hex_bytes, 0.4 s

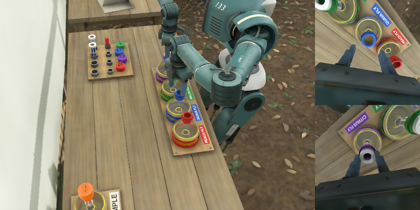R 51 896 1227, -1 100 0, -18 0 -98, 37. L 80 875 962, -1 100 0, 63 0 -78, 59. Base. Camera 1053, 0 71 70, 100 0 0

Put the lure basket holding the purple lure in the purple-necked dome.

8018017F7800800800798800800800800800800762800800800
